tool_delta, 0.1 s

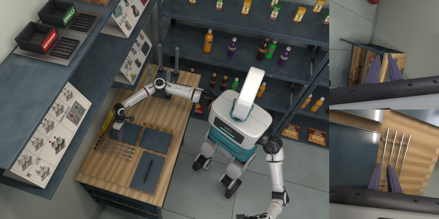R -317 1638 846, -9 95 -29, -27 -31 -91, 17. L 271 1536 269, -80 59 9, -60 -78 -20, 22. Base. Camera 1727, -1 83 55, 100 1 0

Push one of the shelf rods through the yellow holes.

R494497502500499502500 L500500500 B500500500
